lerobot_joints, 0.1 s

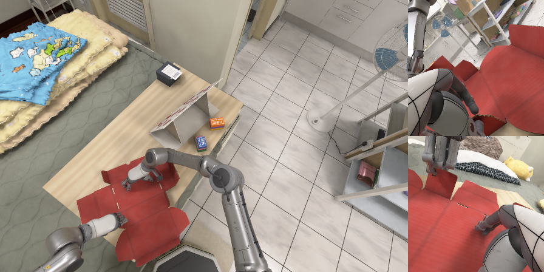R joints 84 37 -111 64 -19 43 105, 665 -29 130, -17 6 -98, 16 99 3, 104, tips 9 -9 133, 26 112 135, 7 113 135, -11 44 71. L joints 81 66 -95 123 102 -23 -32, 532 107 169, 8 -14 -99, 1 99 -14, 4, tips 17 -36 122, 19 -65 124, 7 -47 80, -11 -44 71. Torso joints 631. Base. Camera 397 -134 1140, 33 -28 -90, -45 -88 11
{"right_j1.pos": 83.8, "right_j2.pos": 36.7, "right_j3.pos": -111.0, "right_j4.pos": 63.8, "right_j5.pos": -18.7, "right_j6.pos": 43.5, "right_j7.pos": 104.8, "right_grip.pos": 100, "right_thumb_x.pos": 9.0, "right_thumb_y.pos": -8.8, "right_thumb_z.pos": 132.6, "right_index_x.pos": 25.6, "right_index_y.pos": 112.1, "right_index_z.pos": 135.0, "right_middle_x.pos": 6.7, "right_middle_y.pos": 113.5, "right_middle_z.pos": 135.0, "right_ring_x.pos": -11.0, "right_ring_y.pos": 43.6, "right_ring_z.pos": 71.3, "left_j1.pos": 80.6, "left_j2.pos": 65.6, "left_j3.pos": -95.2, "left_j4.pos": 123.3, "left_j5.pos": 101.9, "left_j6.pos": -22.8, "left_j7.pos": -32.1, "left_grip.pos": 3, "left_thumb_x.pos": 17.3, "left_thumb_y.pos": -36.2, "left_thumb_z.pos": 122.3, "left_index_x.pos": 18.9, "left_index_y.pos": -65.1, "left_index_z.pos": 123.9, "left_middle_x.pos": 6.7, "left_middle_y.pos": -46.8, "left_middle_z.pos": 79.9, "left_ring_x.pos": -10.6, "left_ring_y.pos": -43.7, "left_ring_z.pos": 71.4, "t1.pos": 630.6, "forward.pos": 0.0, "left.pos": 0.0, "turn_left.pos": 0.0}

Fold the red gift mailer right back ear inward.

{"right_j1.pos": 83.6, "right_j2.pos": 35.0, "right_j3.pos": -112.6, "right_j4.pos": 61.8, "right_j5.pos": -18.8, "right_j6.pos": 44.3, "right_j7.pos": 105.8, "right_grip.pos": 99, "right_thumb_x.pos": 9.7, "right_thumb_y.pos": -6.1, "right_thumb_z.pos": 133.4, "right_index_x.pos": 25.5, "right_index_y.pos": 112.1, "right_index_z.pos": 135.1, "right_middle_x.pos": 2.7, "right_middle_y.pos": 113.5, "right_middle_z.pos": 136.9, "right_ring_x.pos": -11.0, "right_ring_y.pos": 43.5, "right_ring_z.pos": 71.8, "left_j1.pos": 79.9, "left_j2.pos": 65.0, "left_j3.pos": -95.1, "left_j4.pos": 122.5, "left_j5.pos": 102.0, "left_j6.pos": -22.8, "left_j7.pos": -32.9, "left_grip.pos": 0, "left_thumb_x.pos": 18.3, "left_thumb_y.pos": -41.2, "left_thumb_z.pos": 122.3, "left_index_x.pos": 18.8, "left_index_y.pos": -60.2, "left_index_z.pos": 123.9, "left_middle_x.pos": 6.6, "left_middle_y.pos": -46.9, "left_middle_z.pos": 79.9, "left_ring_x.pos": -10.6, "left_ring_y.pos": -43.9, "left_ring_z.pos": 71.8, "t1.pos": 629.5, "forward.pos": 0.0, "left.pos": 0.0, "turn_left.pos": 0.0}
